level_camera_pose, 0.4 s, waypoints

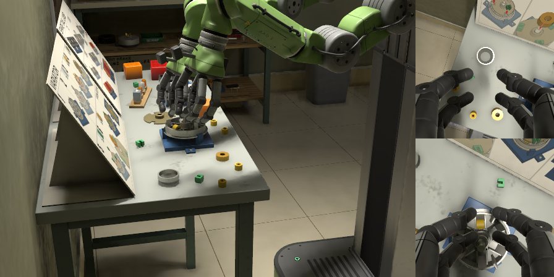R -93 514 1344, -29 94 -19, -64 -4 77, 19, tips 18 -18 147, 18 18 147, -18 18 147, -18 -17 147. L -41 454 1165, -30 94 -16, -49 0 87, 30, tips 18 23 147, 18 -23 147, -18 -23 147, -18 23 147. Base. Camera 605, 0 40 91, 100 1 0
R477628586471594481436496577019t500500500i500500500m500500500r500500500 L490614541470594484451500587030t500500500i500500500m500500500r500500500 B500500500

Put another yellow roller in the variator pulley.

R479617621468594487457498590030t500495500i500505500m500506500r500494500 L490613541470594483451500587030t500500499
